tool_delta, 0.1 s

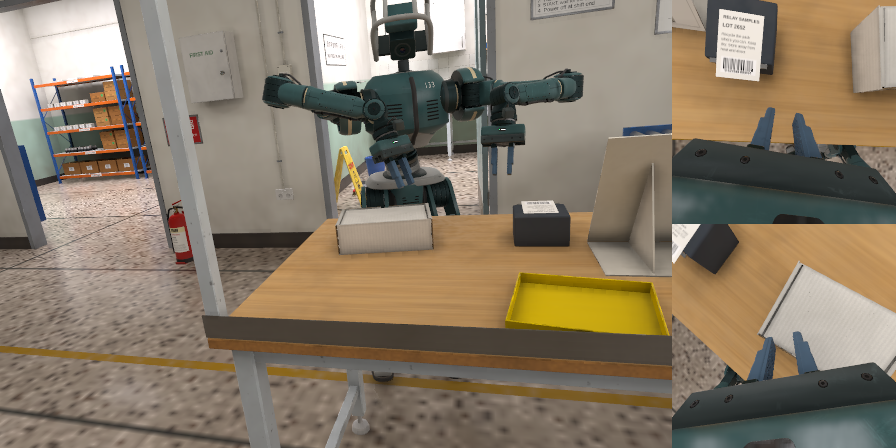R 157 264 1228, 27 90 -34, -81 3 -58, 26. L 424 267 1249, -16 92 -36, -91 0 42, 26. Base. Camera 414, -3 28 96, 99 11 0

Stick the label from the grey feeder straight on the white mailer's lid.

R499501500500500500500 L500501500500500500500 B502506509
